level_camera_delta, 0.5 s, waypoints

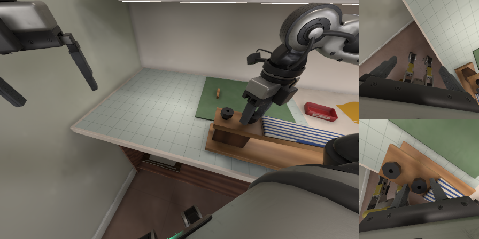R 213 248 249, 0 100 -1, 89 0 45, 54. L -235 127 199, 0 100 0, 90 0 43, 110. Base. Camera 396, 0 72 69, 100 0 0

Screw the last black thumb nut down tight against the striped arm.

R500500500500501500464
